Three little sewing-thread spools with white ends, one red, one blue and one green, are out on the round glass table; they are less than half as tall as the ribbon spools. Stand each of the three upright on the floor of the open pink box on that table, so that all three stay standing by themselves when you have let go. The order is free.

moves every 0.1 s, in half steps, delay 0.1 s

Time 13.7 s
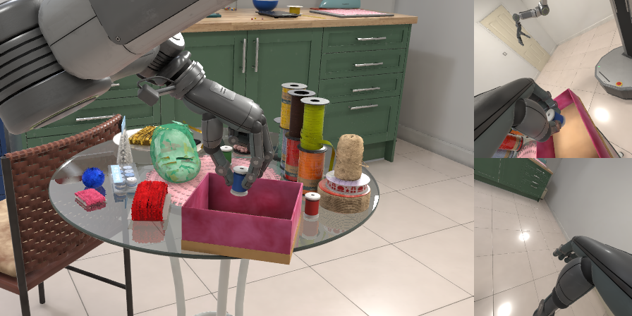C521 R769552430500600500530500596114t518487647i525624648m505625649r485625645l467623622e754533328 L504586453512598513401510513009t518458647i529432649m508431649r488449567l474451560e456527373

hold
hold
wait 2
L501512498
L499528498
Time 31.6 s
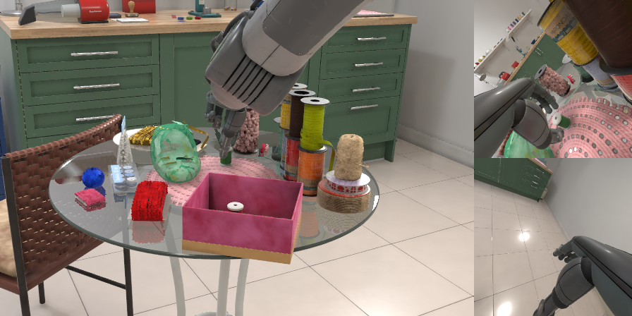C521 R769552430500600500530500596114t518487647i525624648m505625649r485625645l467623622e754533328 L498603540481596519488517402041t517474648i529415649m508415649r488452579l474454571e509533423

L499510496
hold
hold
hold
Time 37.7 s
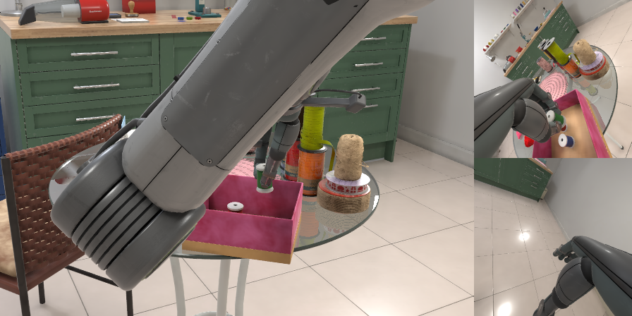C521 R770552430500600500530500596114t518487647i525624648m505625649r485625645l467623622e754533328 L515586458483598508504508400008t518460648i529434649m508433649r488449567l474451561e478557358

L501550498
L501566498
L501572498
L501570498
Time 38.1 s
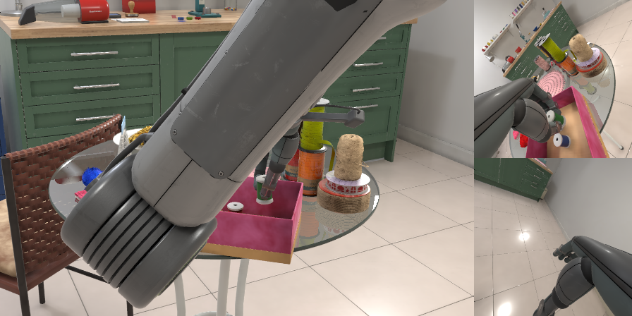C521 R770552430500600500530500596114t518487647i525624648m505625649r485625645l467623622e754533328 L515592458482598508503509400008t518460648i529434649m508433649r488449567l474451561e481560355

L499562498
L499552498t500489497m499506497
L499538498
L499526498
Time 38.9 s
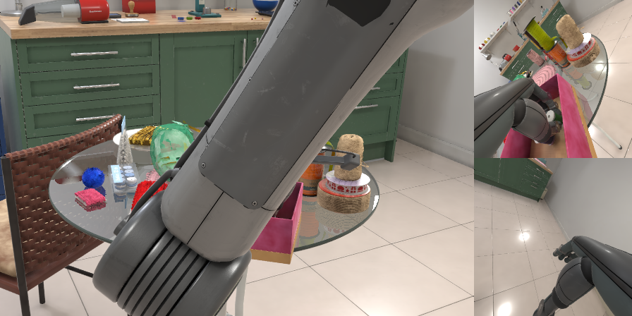C521 R770552430500600500530500596114t518487647i525624648m505625649r485625645l467623622e754533328 L515607458483598508503509400008t518460648i529435649m507433649r488449567l474451561e489565350

Lt500492498i499503499m500504498
Lt500497500i500501500m500501500
L498496499t500501500i500499500m500499500
hold
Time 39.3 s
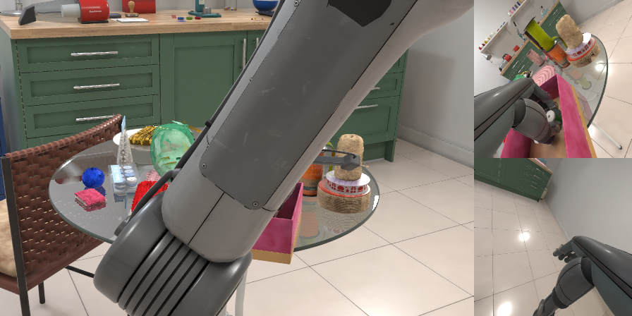C521 R770552430500600500530500596114t518487647i525624648m505625649r485625645l467623622e754533328 L515607458483598509503509400009t518460648i529434649m507433649r488449567l474451561e489565350

L498494499i500499500m500499500
L501492498t500501500i500499500m500499500
L501490498t500503500i500497500m500497500
L499486498t500506500i500491500m500492500r500501502l500501502
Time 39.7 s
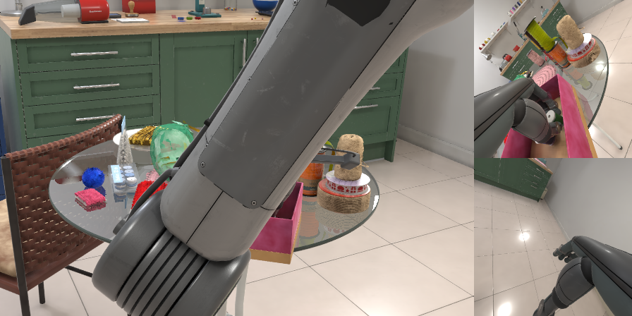C521 R770552430500600500530500596114t518487647i525624648m505625649r485625645l467623622e754533328 L515606458483598509503509400012t518462648i529433649m507431649r488449567l474451561e488565350

L499474498t500509500i500488500m500489500r501504504l500501504
L499460498t500510500i500487500m500489500r500502507l501503505
L500434500i499491500m501492500r500501504l501502506
L498412499t500503500r500500503l500500504
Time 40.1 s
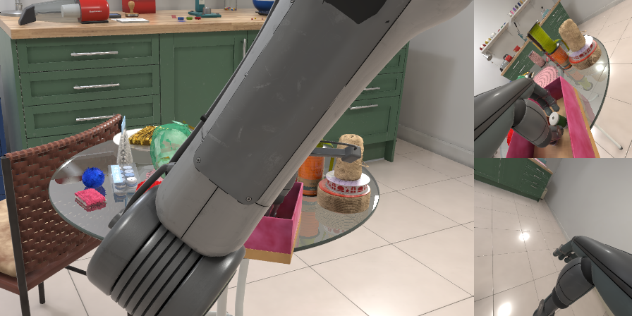C521 R770552430500600500530500596114t518487647i525624648m505625649r485625645l467623622e754533328 L515601458483598509503509400036t518472648i529419649m507418649r488452573l474453566e485563352

L498392499i500498500r500500502l500499503
L499382498t500499500r500500502l501500502
L499388498r500500502
L499402498r500500503l501501501
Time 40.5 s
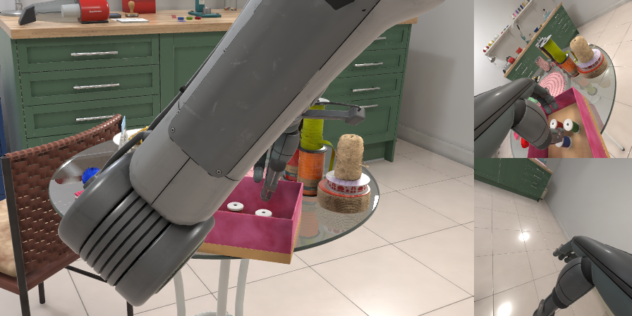C521 R770552430500600500530500596114t518487647i525624648m505625649r485625645l467623622e754533328 L515585458483598509503510401040t518474648i528415649m508416649r488452576l474453570e477555359

L499424498
L501444498r500500502l500500501
L501466498
hold
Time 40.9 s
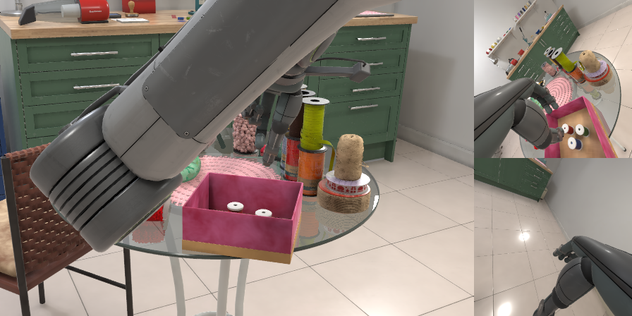C521 R770552430500600500530500596114t518487647i525624648m505625649r485625645l467623622e754533328 L515574458483598509503509400040t518473648i528415649m508416649r488452578l475454571e472550364

hold
hold
hold
hold
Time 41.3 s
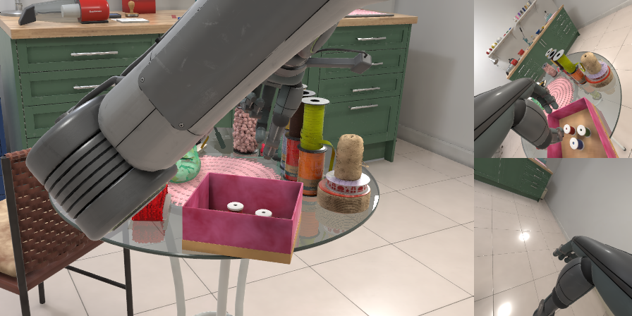C521 R770552430500600500530500596114t518487647i525624648m505625649r485625645l467623622e754533328 L515572458483598509503509400040t518473648i528415649m508416649r488452579l475453571e471549366

hold
hold
hold
hold
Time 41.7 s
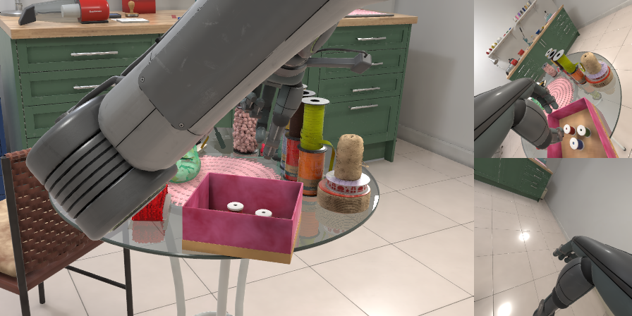C521 R770552430500600500530500596114t518487647i525624648m505625649r485625645l467623622e754533328 L515572458483598509503509400040t518473648i528415649m508416649r488452579l475453571e471549366

hold
hold
hold
hold
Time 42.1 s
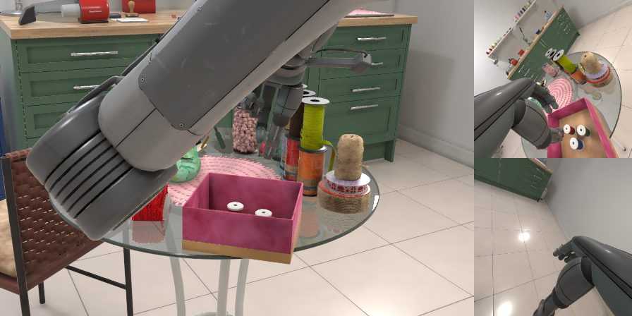C521 R770552430500600500530500596114t518487647i525624648m505625649r485625645l467623622e754533328 L515572458483598509503509400040t518473648i528415649m508416649r488452579l475453571e471549366

done
